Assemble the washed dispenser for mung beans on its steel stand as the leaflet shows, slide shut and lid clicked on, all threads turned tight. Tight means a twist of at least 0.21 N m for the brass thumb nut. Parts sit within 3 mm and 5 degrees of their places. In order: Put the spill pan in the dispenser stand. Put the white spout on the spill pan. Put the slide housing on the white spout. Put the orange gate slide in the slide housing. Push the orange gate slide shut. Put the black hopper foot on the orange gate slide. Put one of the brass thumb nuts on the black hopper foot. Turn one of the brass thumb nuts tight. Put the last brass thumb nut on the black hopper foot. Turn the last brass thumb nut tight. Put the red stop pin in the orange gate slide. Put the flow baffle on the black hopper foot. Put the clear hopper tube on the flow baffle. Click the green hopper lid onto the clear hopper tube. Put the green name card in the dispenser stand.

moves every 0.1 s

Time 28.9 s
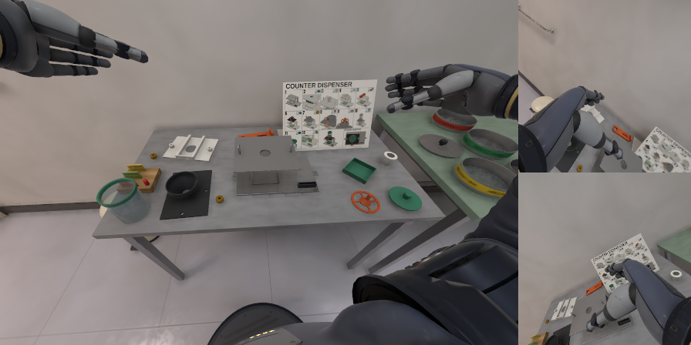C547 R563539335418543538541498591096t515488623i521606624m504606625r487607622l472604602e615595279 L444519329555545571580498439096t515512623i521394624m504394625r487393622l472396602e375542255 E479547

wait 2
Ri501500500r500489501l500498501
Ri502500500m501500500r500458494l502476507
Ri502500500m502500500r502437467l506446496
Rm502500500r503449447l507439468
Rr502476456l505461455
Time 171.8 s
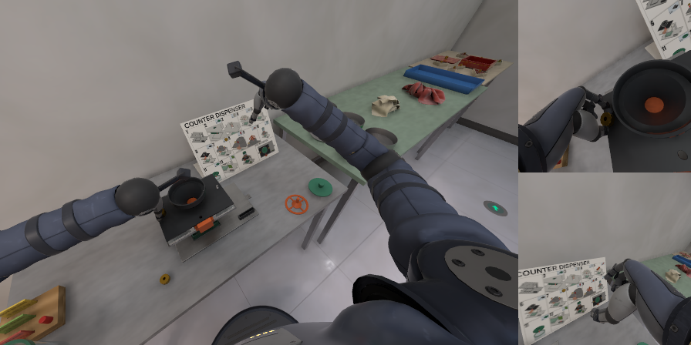C547 R494571380464587535522471593043t515507624i515587625m506544574r490540566l478539559e573580326 L422622318499600499573500431004t503467624i527440626m506455570r490458562l478460556e376575253 E479547

Lt497499500i503501500
Lt495502500i504499500
Lt496503500i503498500
Lt502506500i498495500
Lt510508500i490492500
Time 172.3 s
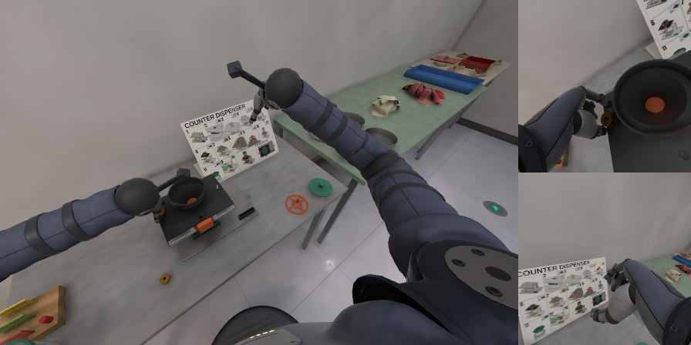C547 R494571380464587535522471593043t515507624i515587625m506544574r490540566l478539559e574580326 L422622318499600499573500431007t499469625i531438626m506455570r490458562l478460556e376575253 E479547

Lt516508500i485493500
Lt515504500i487497500
Lt509497499i493504499
Lt504488497i499513497
Lt501482496i502518496
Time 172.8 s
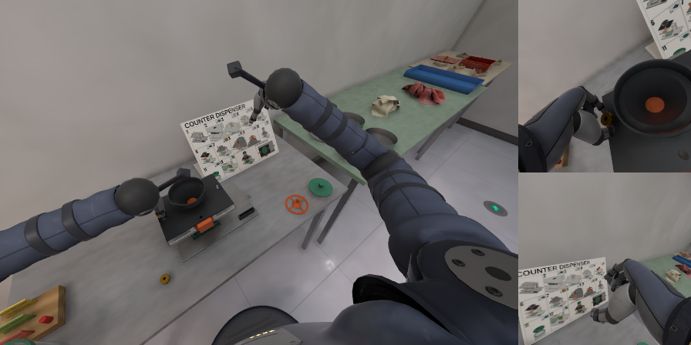C547 R494571380464587535522471593043t515507624i515587625m506544574r490540566l478539559e574580326 L422622318499600499573500431014t517473624i515434626m507455570r490458562l478460556e376575253 E479547

Lt497483496i503518495
hold
Lt497483495
Lt498483495i504518494
Lt498481495
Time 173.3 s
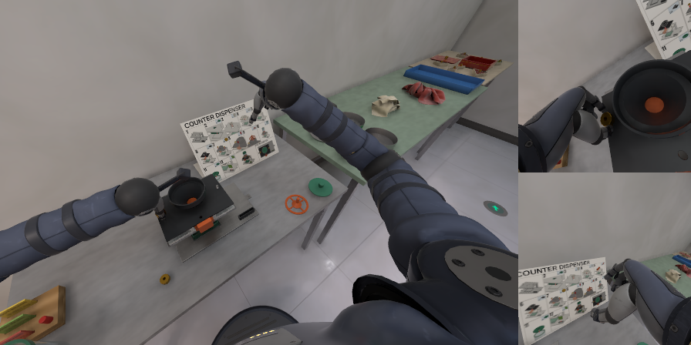C547 R494571380464587535522471593043t515507624i515587625m506544574r490540566l478539559e573580326 L422622318499600499573500431012t513472624i516435626m507455570r490458562l478460556e376575253 E479547

Lt498480496i504519494
Lt500480496i503519494
Lt501480497i501519495
Lt503480497i498519495
Lt497498500i503503500
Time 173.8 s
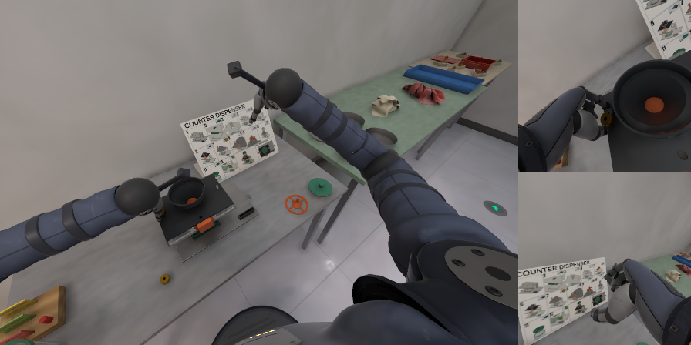C547 R494571380464587535522471593043t515507624i515587625m506544574r490540566l478539559e573580326 L422622318499600499573500431004t503467624i527440626m506455570r490458562l478460556e376575253 E479547

Lt496501500i505500500
Lt496502500
Lt500504500i500496499
Lt507507500i493493499
Lt514508500i486492500
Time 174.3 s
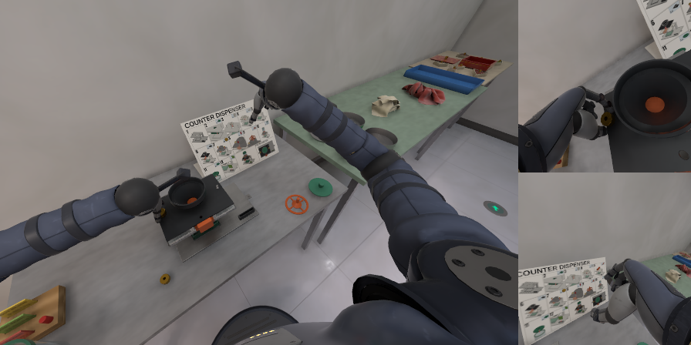C547 R494571380464587535522471593043t515507624i515587625m506544574r490540566l478539559e574580326 L422622318499600499573500431009t501470625i529437626m506455570r490458562l478460556e376575253 E479547

Lt516507500i485494500
Lt511501499i490500500
L500500500t505491498i497509498
Lt502483496i502517496
Lt501482496i503518496
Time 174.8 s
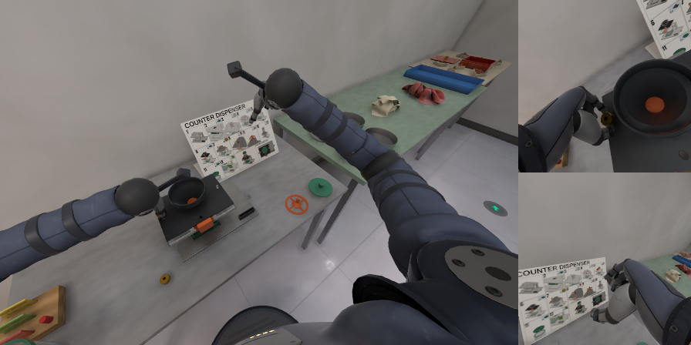C547 R494571380464587535522471593043t515507624i515587625m506544574r490540566l478539559e574580326 L422622318499600499573500431013t516473624i515434625m507455570r490458562l478460556e376575253 E479547

Lt497484496i503518495
Lt497484496
Lt496483495i503518494
Lt498482495i504518494
Lt498481496i504519494
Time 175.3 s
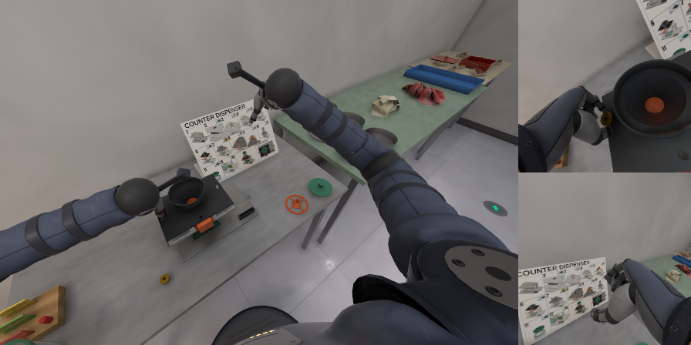C547 R494571380464587535522471593043t515507624i515587625m506544574r490540566l478539559e573580326 L422622318499600499573500431011t511472624i518435626m506455570r490458562l478460556e376575253 E479547

Lt500480496i504519494
Lt501480497
Lt503480497i499519495
Li496518495
Lt496500500i503501500
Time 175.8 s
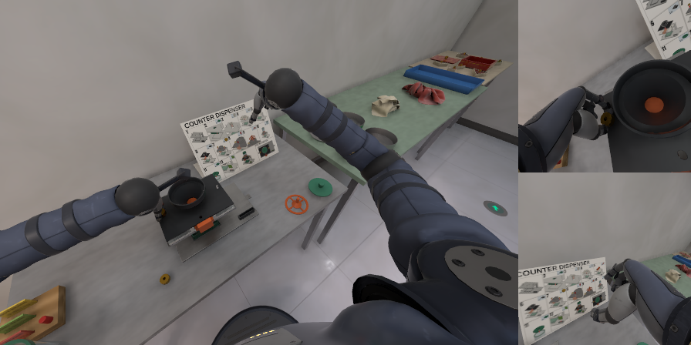C547 R494571380464587535522471593043t515507624i515587625m506544574r490540566l478539559e573580326 L422622319499600499573500431003t502466624i528440626m506455570r490458562l478460556e376575253 E479547

Lt495502500i505499499
Lt497504500i503497499
Lt504507500i497494500
Lt512509500i489492500
Lt516507500i484493500
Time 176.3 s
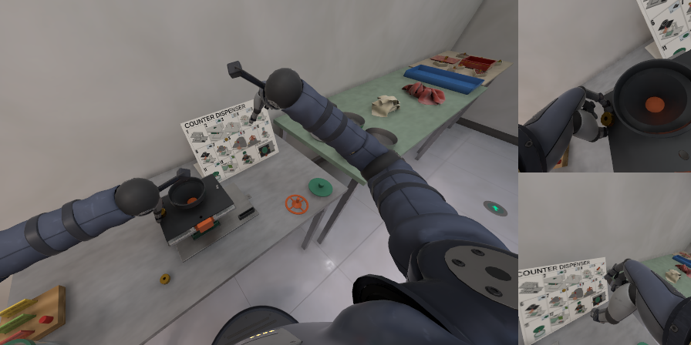C547 R494571380464587535522471593043t515507624i515587625m506544574r490540566l478539559e574580326 L422622318499600499573500431013t503472625i527434626m506455570r490458562l478460556e376575253 E479547

Lt514503500i488498500
L500500500t508495499i494506499
Lt503486497i500514497
Lt501482496i502518496
Lt497483496i503518496
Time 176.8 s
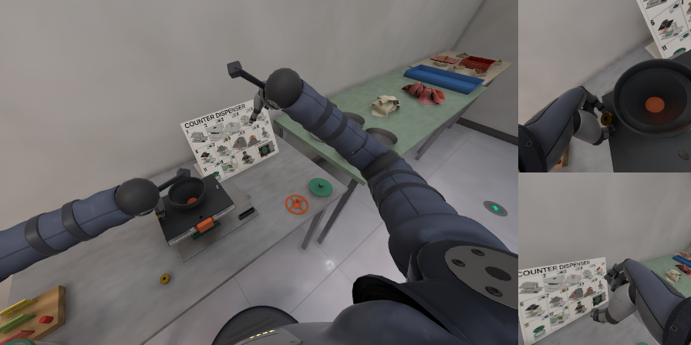C547 R494571380464587535522471593043t515507624i515587625m506544574r490540566l478539559e574580326 L422622318499600499573500431012t516472624i515435625m507455570r490458562l478460556e376575253 E479547

Li503517495
Lt497483495i504518494
Lt497482495i504518494
Lt498481495i504518494
Lt499480496i503519494
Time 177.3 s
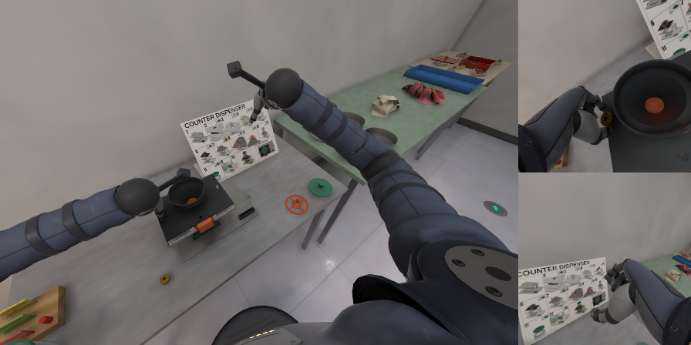C547 R494571380464587535522471593043t515507624i515587625m506544574r490540566l478539559e573580326 L422622319499600499573500431010t509471624i520436626m506455570r490458562l478460556e376575253 E479547

Lt501480496i502519494
Lt502480497
Lt504481497i498519495
Lt497498500i503502500
Lt495501500i504499500
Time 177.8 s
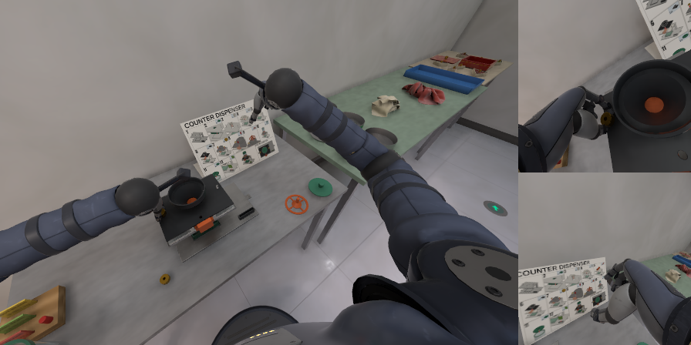C547 R494571380464587535522471593043t515507624i515587625m506544574r490540566l478539559e573580326 L422622318499600499573500431003t501466624i529441626m506455570r490458562l478460556e376575253 E479547

Lt496503500i503498499
Lt501505500i499495500
Lt509508500i492493500
Lt515508500i485492500
Lt516506500i486495500
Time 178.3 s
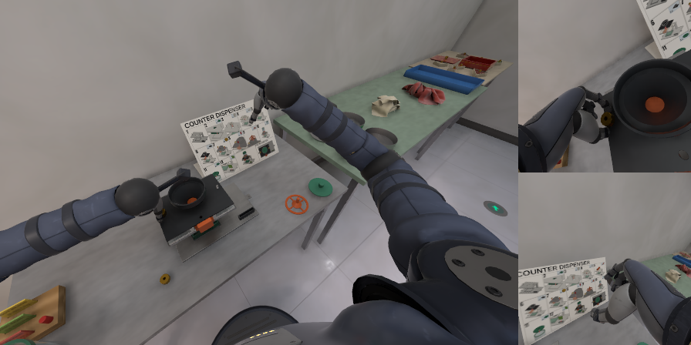C547 R494571380464587535522471593043t515507624i515587625m506544574r490540566l478539559e573580326 L422622318499600499573500431015t507474625i523433626m506455570r490458562l478460556e376575253 E479547

Lt510499499i491502499
Lt505490498i498511498
Lt502483496i502518496
Lt497483496i503518496
hold
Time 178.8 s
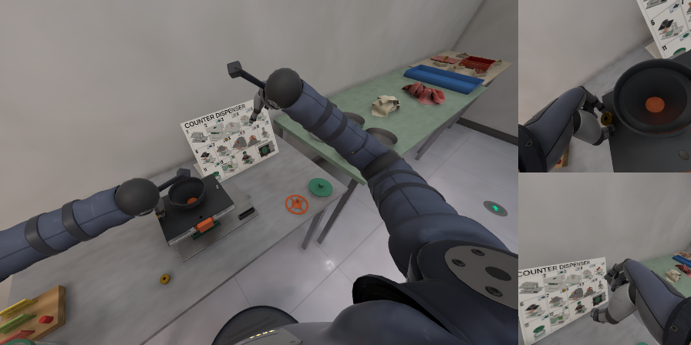C547 R494571380464587535522471593043t515507624i515587625m506544574r490540566l478539559e574580326 L422622318499600499573500431012t516472624i515435626m507455570r490458562l478460556e376575253 E479547

Lt496483496i503517495
Li504518494
Lt498482496i504518494
Lt499481496i504519494
Lt500480496
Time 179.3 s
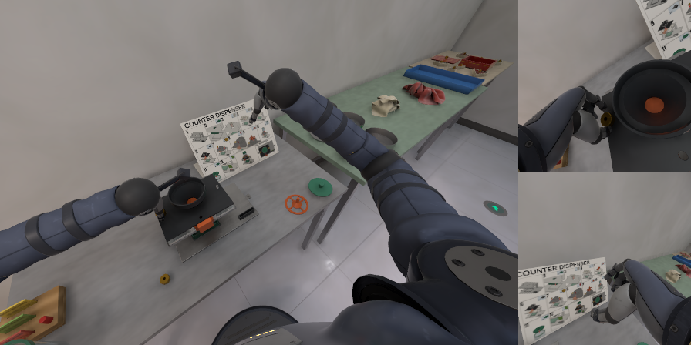C547 R494571380464587535522471593043t515507624i515587625m506544574r490540566l478539559e573580326 L422622319499600499573500431010t508471624i521436626m506455570r490458562l478460556e376575253 E479547

Lt502480496i501519494
Lt503480497
Lt497497500i504504500
Lt496500500i504501500
Lt495502500i504499500
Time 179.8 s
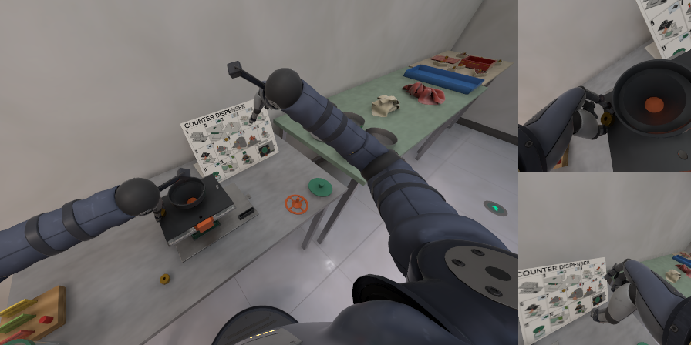C547 R494571380464587535522471593043t515507624i515587625m506544574r490540566l478539559e573580326 L422622318499600499573500431004t501467624i530440626m506455570r490458562l478460556e376575253 E479547

Lt499504500i501497500
Lt505507500i494493500
Lt513508500i487492500
Lt516507500i484494500
Lt513502499i489499499
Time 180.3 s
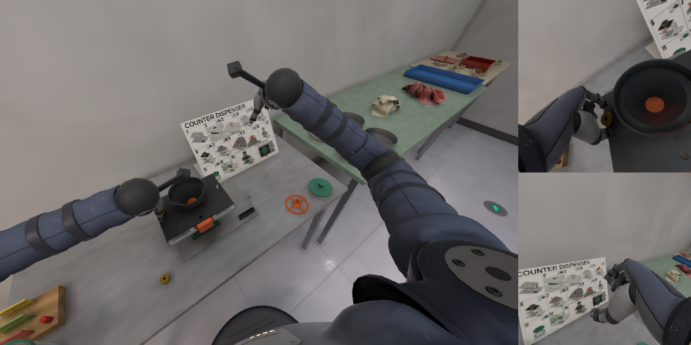C547 R494571380464587535522471593043t515507624i515587625m506544574r490540566l478539559e573580326 L422622318499600499573500431016t510475625i520432626m506455570r490458562l478460556e376575253 E479547

Lt507493498i496508498
Lt502485497i501516497
Lt501482496i503518496
Lt497484496i503518495
Lt497484496
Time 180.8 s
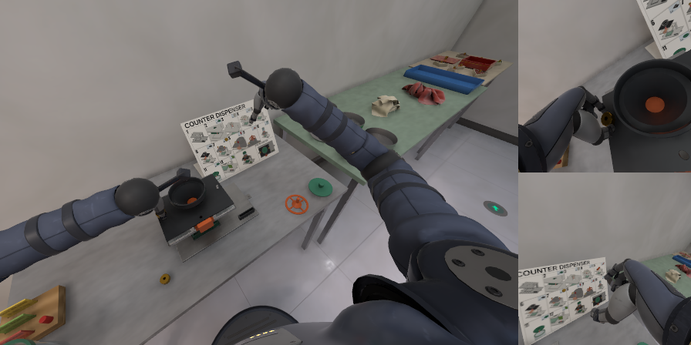C547 R494571380464587535522471593043t515507624i515587625m506544574r490540566l478539559e574580326 L422622318499600499573500431012t516472624i516435626m507455570r490458562l478460556e376575253 E479547

Lt496483496i503518495
Lt497482496i504518494
Lt498481496i504518494
Lt499480496i503519494
Lt501480496i502519494
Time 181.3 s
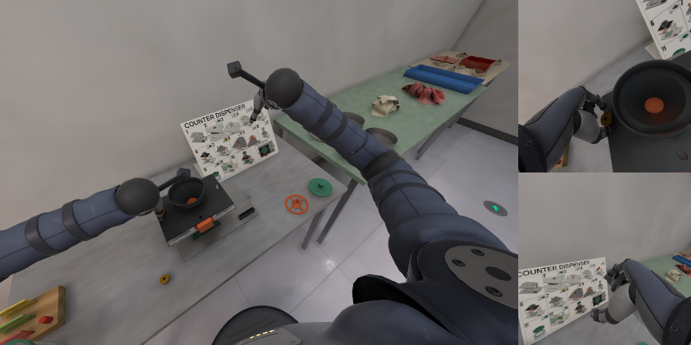C547 R494571380464587535522471593043t515507624i515587625m506544574r490540566l478539559e573580326 L422622319499600499573500431009t507470624i522437626m506455570r490458562l478460556e376575253 E479547

Lt503480496
Li498519495
Lt496499500i503502500
Lt495502501i505499500
Lt496503500i503497499
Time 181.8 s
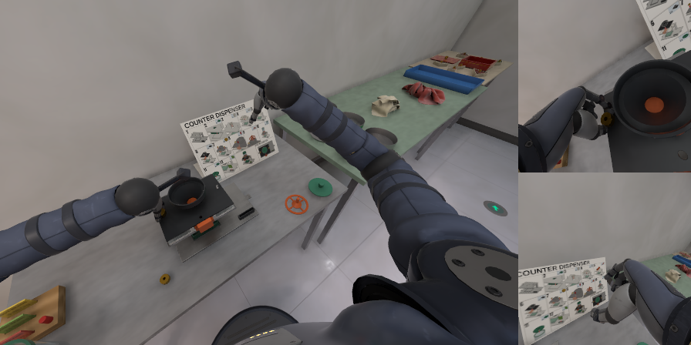C547 R494571380464587535522471593043t515507624i515587625m506544574r490540566l478539559e573580326 L422622318499600499573500431004t500467624i531440626m506455570r490458562l478460556e376575253 E479547

L500501500t503506500i498495500
Lt511508500i490492500
Lt516508500i485493500
Lt514504500i486497500
Lt509497499i493504499
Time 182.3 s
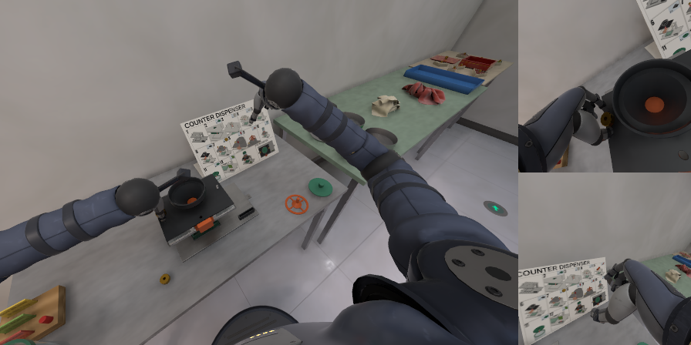C547 R494571380464587535522471593043t515507624i515587625m506544574r490540566l478539559e573580326 L422623318499600499573500431017t513476625i517431626m506455570r490458562l478460556e376575253 E479547

Lt504488497i499513497
Lt501482496i502518496
Lt497483496i503518496
Li503517495
Lt497483495i504518494
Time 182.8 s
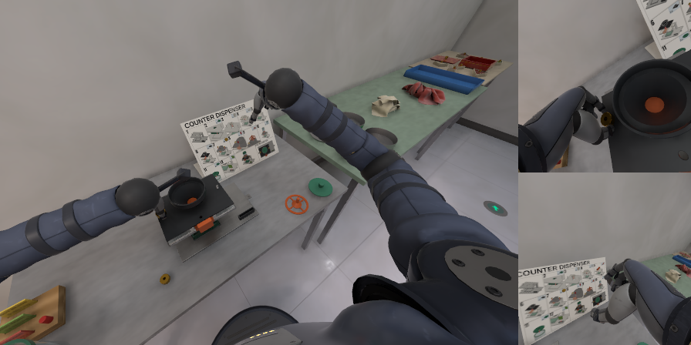C547 R494571380464587535522471593043t515507624i515587625m506544574r490540566l478539559e573580326 L422623319499600499573500431012t514472624i516435626m507455570r490458562l478460556e376575253 E479547

Lt498482495i504518494
Lt498481495i504518494
Lt499480496i503518494
Lt500480496i501519494
Lt502480497i500519495
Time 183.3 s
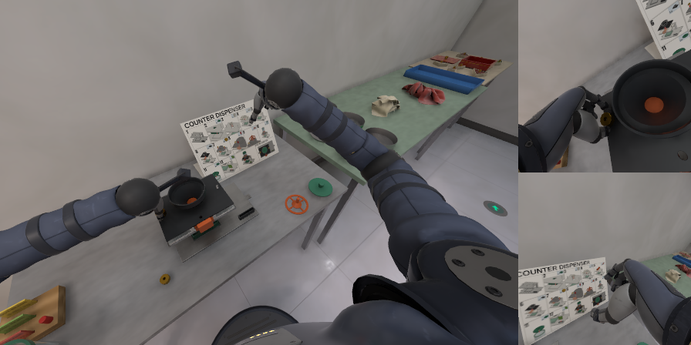C547 R494571380464587535522471593043t515507624i515587625m506544574r490540566l478539559e573580326 L422623319499600499573500431008t505469624i524438626m506455570r490458562l478460556e376575253 E479547

Lt504480497
Lt497497500i503503500
Lt496501500i504499500
Lt496502500i504498499
Lt500504500i500496499
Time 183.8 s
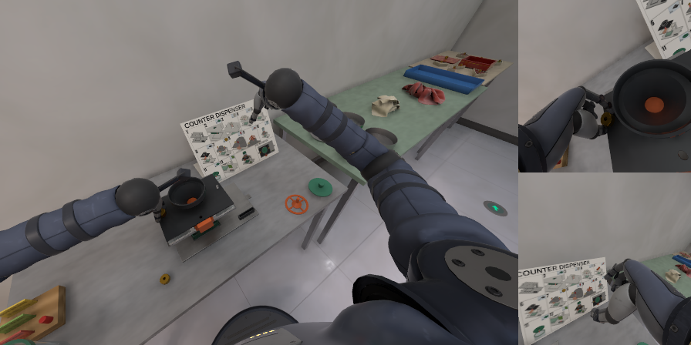C547 R494571380464587535522471593043t515507624i515587625m506544574r490540566l478539559e573580326 L422623319499600499573500431005t499467624i531440626m506455570r490458562l478460556e376575253 E479547

Lt507507500i493493500
Lt514508500i486492500
Lt516507500i485494500
Lt511501499i490501499
Lt506491498i497509498
